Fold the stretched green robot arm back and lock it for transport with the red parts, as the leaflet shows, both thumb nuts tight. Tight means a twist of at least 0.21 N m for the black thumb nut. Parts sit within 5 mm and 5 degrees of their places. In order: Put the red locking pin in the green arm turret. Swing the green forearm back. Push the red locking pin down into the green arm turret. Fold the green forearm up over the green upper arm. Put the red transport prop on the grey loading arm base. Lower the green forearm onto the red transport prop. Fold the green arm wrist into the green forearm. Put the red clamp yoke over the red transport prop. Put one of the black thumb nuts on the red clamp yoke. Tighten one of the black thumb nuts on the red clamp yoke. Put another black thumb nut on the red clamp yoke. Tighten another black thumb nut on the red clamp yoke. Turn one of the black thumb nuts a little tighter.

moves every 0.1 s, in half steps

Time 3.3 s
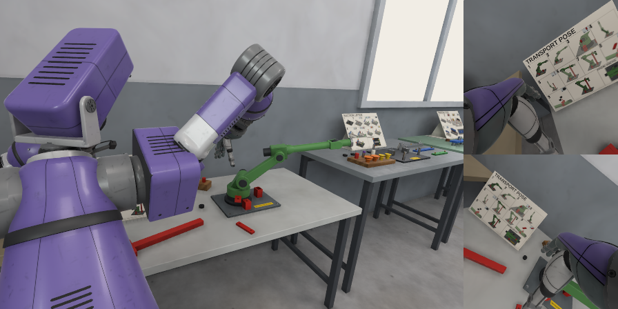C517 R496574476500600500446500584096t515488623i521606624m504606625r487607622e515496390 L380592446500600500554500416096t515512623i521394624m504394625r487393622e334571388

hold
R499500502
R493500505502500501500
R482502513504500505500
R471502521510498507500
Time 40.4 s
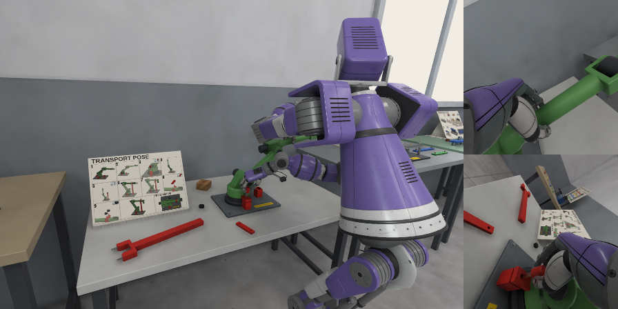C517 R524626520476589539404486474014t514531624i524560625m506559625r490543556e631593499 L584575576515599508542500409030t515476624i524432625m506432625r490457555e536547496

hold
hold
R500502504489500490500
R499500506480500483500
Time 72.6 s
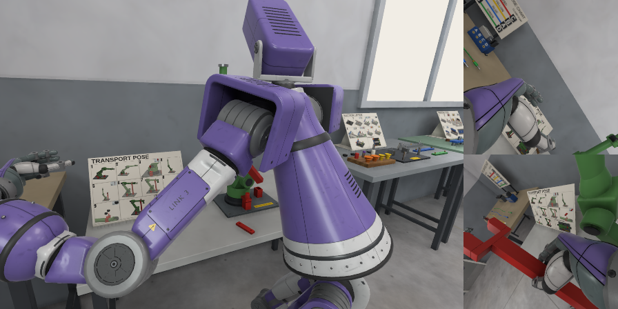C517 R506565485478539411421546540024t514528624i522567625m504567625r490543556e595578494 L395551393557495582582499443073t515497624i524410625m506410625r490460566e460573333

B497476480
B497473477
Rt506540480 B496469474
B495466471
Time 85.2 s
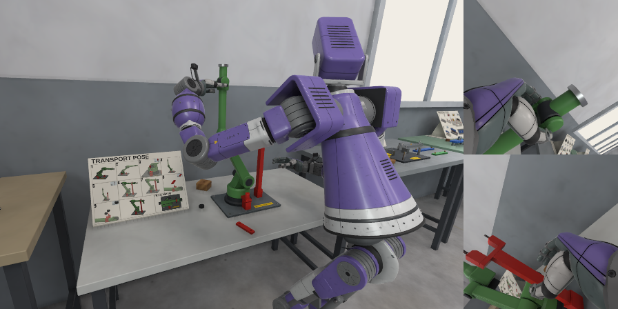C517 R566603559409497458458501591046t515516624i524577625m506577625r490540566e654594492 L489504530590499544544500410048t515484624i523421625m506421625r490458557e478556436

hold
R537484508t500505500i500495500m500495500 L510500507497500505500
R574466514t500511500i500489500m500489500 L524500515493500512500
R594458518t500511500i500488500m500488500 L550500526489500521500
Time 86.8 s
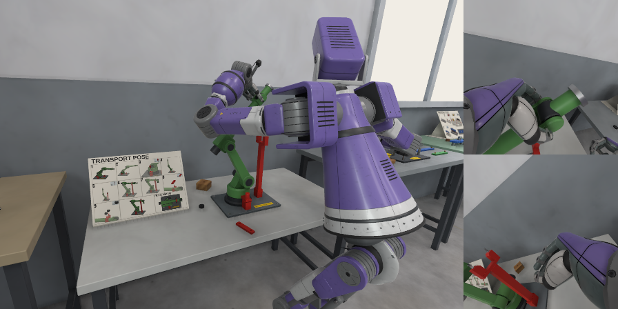C517 R599573569420548464463507593000t515540622i523555625m506555624r490540565e691558504 L534521552564571530543500410048t516485624i523421625m506422625r490458556e482535463

R506456510511502467500m500503501 L557560530485498533500
R506458510511502465500 L553566528485498533500
R505458512511504465500 L550568526483500532500
R506456514511504465500 L546572524482498534500
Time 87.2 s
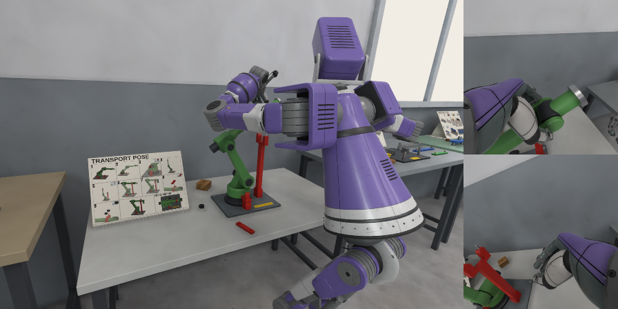C517 R601565572434569471467508594008t515535625i524558625m506558625r490540566e694543510 L544534557546586522543500410048t516485624i523421625m506422625r490458556e489531473

R505460512511502467500 L541574521483498532500
R505458512511502465500 L537578520485498533500
R506462510510502469500 L530576516486500531500
R503474506507502479500 L523570512488498527500t502456484m500522493r500499500
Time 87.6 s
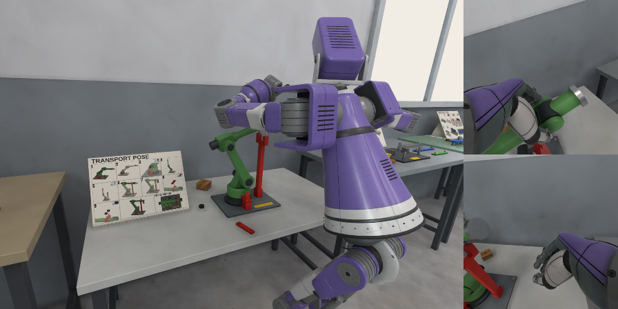C517 R603558574451584477471509595008t515535625i524558625m506558625r490540566e693534516 L551549560526596512543500410048t516485624i523421625m506422625r490458556e498529481

L518562509488498523500e532496526
L512554507489498521500
R498500499 L509548505492500520500
L506546505492500519500
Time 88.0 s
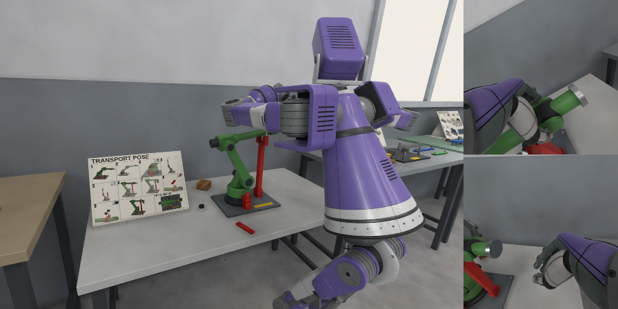C517 R603557574452585478471509595008t515535625i524558625m506558625r490540566e692532517 L554559562512599506543500410048t516484624i523421625m507422625r490457556e504529486

L504544505492500516500
L503540504493498514500
L501536503493500512500
L500528500497500510500
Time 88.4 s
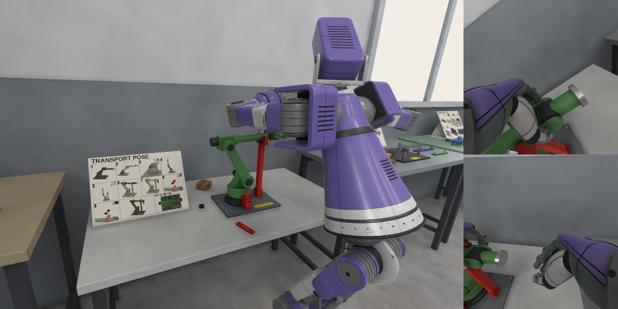C517 R603557574452585478471509595008t515535625i524558625m506558625r490540566e692532517 L555566562503600501543500410048t515485624i523421625m507422625r490457556e508530488

L497522501498500508500
L497514501
hold
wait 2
L496504500499500502500
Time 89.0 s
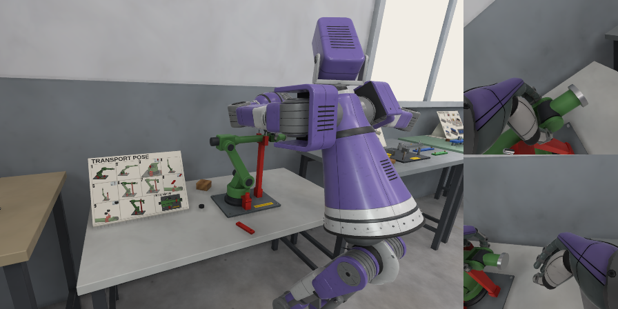C517 R603557574452585478471509595008t515535625i524558625m506558625r490540566e692532517 L555568562500600500543500410048t515485624i523421625m507422625r490457556e510531489

R497502501
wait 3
Lt500477495i499512498m499511497
Lt500501500i500501500m500501500
Li500499500m500499500
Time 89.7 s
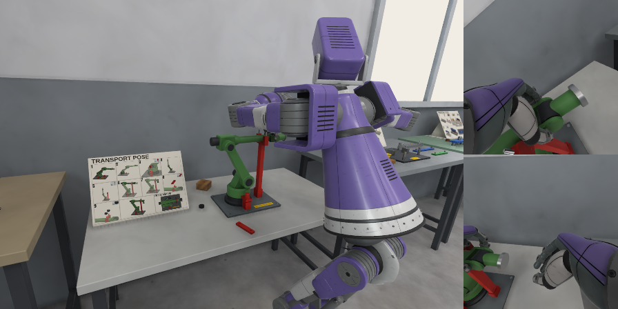C517 R603558574452585478471509595008t515535625i524558625m506558625r490540566e692532517 L555568562500600500543500410050t516486624i524421625m506421625r490457556e510531489

Lt500501500i500498500m500498500
Lt500501500i500498500m500498500
Lt500501500i500497500m500497500
Lt500508500i500492500m500492500r500501504
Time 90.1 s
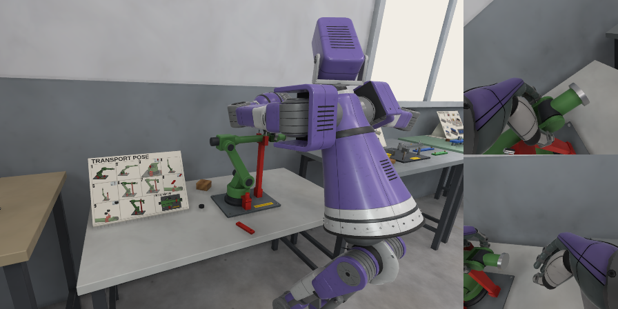C517 R603558574452585478471509595008t515535625i524558625m506558625r490540566e692532517 L554568562500600500543500410055t516489624i524418625m507419625r490457556e510531489

Li500492500r500502506
Lt499505500i500495500m500496500r500503507
Lt499500500i500501500r500501505
Li500502500r500500504
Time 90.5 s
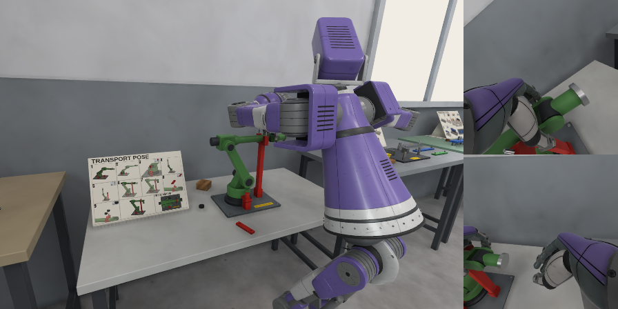C517 R603558574452585478471509595008t515535625i524558625m506558625r490540566e692532517 L554568562500600500543500410069t515495624i524411625m507412625r490460563e510531489

Li500501500
Lr500500502
hold
hold
R464498495 L499466493
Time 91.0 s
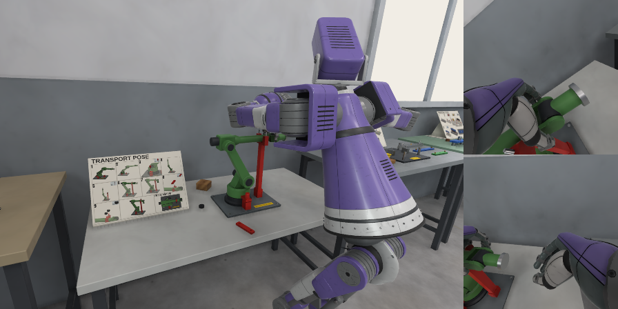C517 R603558574452585478471509595008t515535625i524558625m506558625r490540566e692532517 L554568562500600500543500410067t515494624i524413625m507412625r490459566e510531489

R429498490 L497432485e492460498
R411496485 L488426471
R411496485 L481442454
R413496486 L475466432e450474467
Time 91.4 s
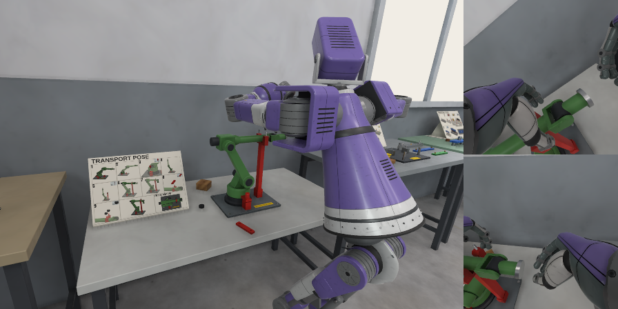C517 R587557572452585478471509595008t515535625i524558625m506558625r490540566e685517526 L553555556500600500543500410067t515494624i524413625m507412625r490459566e506524487

R414498487e439430547 L471480414e437456453
R425506488 L465490403e432454444
R444516491 L465492403e438472442
R467526494 L468492402
